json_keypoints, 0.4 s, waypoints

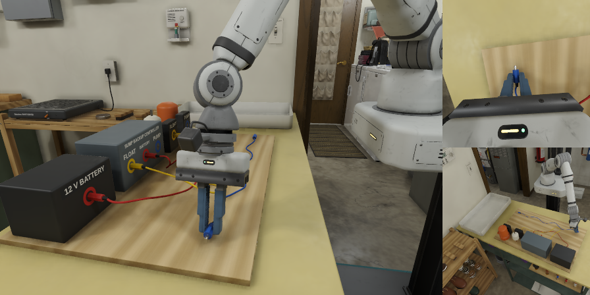R 504 433 41, 2 26 -97, 100 -8 0, 13. Base. Camera 410 803 308, 18 -93 -33, -98 -19 -2
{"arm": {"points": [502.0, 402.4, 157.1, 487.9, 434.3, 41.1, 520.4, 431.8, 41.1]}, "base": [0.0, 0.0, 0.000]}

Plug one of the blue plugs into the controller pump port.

{"arm": {"points": [524.5, 332.3, 207.4, 529.8, 363.0, 91.1, 547.8, 353.4, 91.1]}, "base": [-0.2, 0.0, 0.000]}
